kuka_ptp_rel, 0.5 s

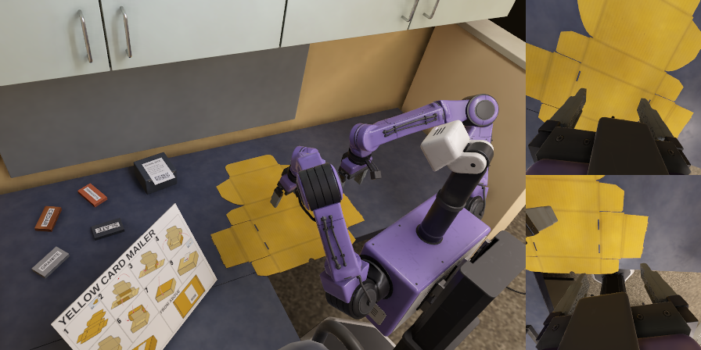R joints 152 29 53 120 -19 -83 88, 369 -85 193, 0 0 -100, 0 -100 0, 94. L joints 150 6 34 108 -25 -52 67, 487 70 122, 21 0 -98, -1 -100 0, 94. Torso joints 594. Base. Camera -154 824 1188, 51 -50 -71, -62 -78 11

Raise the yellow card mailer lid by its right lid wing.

R: PTP_REL {A1 -0.14, A2 0.04, A3 -0.13, A4 0.28, A5 -0.46, A6 0.42, A7 0.02}
L: PTP_REL {A1 -0.24, A2 -0.17, A3 -0.12, A4 0.01, A5 -0.30, A6 0.42, A7 0.04}
SET_torso({t1 -43.9})
